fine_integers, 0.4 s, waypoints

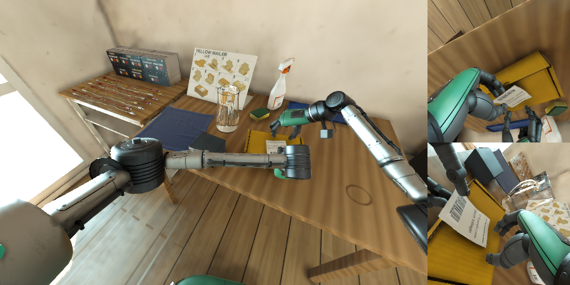R 666 -160 854, 26 -1 -97, 20 98 5, 46, tips 16 13 125, 24 75 126, 6 74 126, -9 40 66, -21 39 60. L 541 -133 870, 96 -10 -26, 27 15 95, 20, tips 15 -30 125, 24 -64 126, 6 -64 125, -10 -40 66, -21 -40 60. Base. Head 11 37. Camera 146 16 1288, 70 15 -70, 18 -98 -3
66562,-16012,85403,3000,28618,276,4578,1645,1348,12524,2435,7495,12585,614,7356,12557,-947,3997,6620,-2086,3947,5952,54075,-13329,86988,13092,14145,8882,1962,1528,-2970,12476,2400,-6417,12564,606,-6445,12523,-968,-3996,6598,-2102,-3950,5986,0,0,0,1866,6409

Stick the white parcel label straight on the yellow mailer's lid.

65077,-15980,87167,3216,30376,321,3893,1527,1990,12425,2334,7382,12586,611,7350,12560,-950,3999,6634,-2150,3950,5871,55602,-14216,87049,13862,14802,8230,1968,1541,-2956,12477,2328,-6481,12564,610,-6471,12525,-969,-3966,6530,-2083,-3951,6002,-18,4,2,1862,6407
